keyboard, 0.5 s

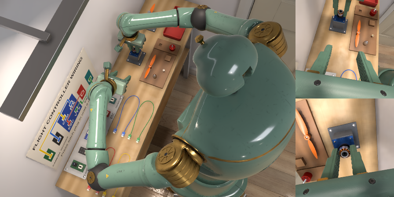R -159 1349 735, 2 100 0, -92 2 38, 22. L -199 1266 566, 28 71 64, 92 0 -39, 50. Base. Camera 1427, -7 94 34, 100 7 0

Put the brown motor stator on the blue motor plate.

R> f5 x8
